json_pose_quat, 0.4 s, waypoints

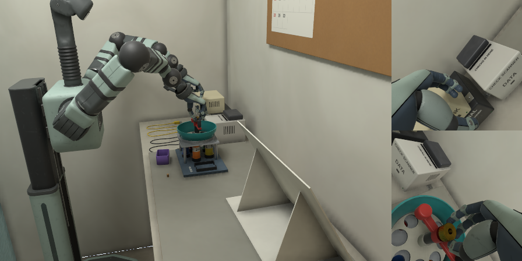R 502 -32 191, 0 0 -100, 98 20 0, 9, tips 4 30 101, 24 57 106, 4 47 102, -8 36 46. L 540 259 196, 1 0 -100, -100 1 -1, 45, tips 12 -10 105, 20 -68 105, 6 -68 105, -9 -34 55. Base. Camera 289 -1309 620, 15 93 -35, 98 -18 -5
{"right": {"position": [0.502, -0.032, 0.191], "rotation": [0.002, -0.633, -0.774, 0.000], "gripper": 0.009, "thumb": [0.004, 0.030, 0.101], "index": [0.024, 0.057, 0.106], "middle": [0.004, 0.047, 0.102], "ring": [-0.008, 0.036, 0.046]}, "left": {"position": [0.540, 0.259, 0.196], "rotation": [0.004, -0.705, 0.710, -0.001], "gripper": 0.045, "thumb": [0.012, -0.010, 0.105], "index": [0.020, -0.068, 0.105], "middle": [0.006, -0.068, 0.105], "ring": [-0.009, -0.034, 0.055]}, "base": [0.000, 0.000, 0.000]}

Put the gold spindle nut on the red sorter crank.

{"right": {"position": [0.498, -0.027, 0.191], "rotation": [0.000, -0.868, -0.496, -0.002], "gripper": 0.000, "thumb": [0.009, 0.033, 0.100], "index": [0.024, 0.056, 0.106], "middle": [0.004, 0.044, 0.100]}, "left": {"position": [0.540, 0.260, 0.196], "rotation": [0.004, -0.705, 0.710, -0.002], "thumb": [0.012, -0.011, 0.105]}}
